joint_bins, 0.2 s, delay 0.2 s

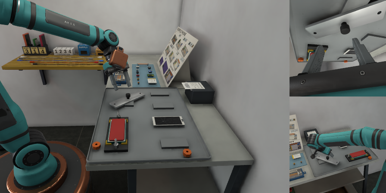R joints -26 -14 126 -36 73 105, 496 76 91, 22 -52 -82, 91 40 -1, 60. Camera 404 -705 473, 22 85 -49, 97 -23 3

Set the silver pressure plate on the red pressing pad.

128 128 128 128 126 127 140
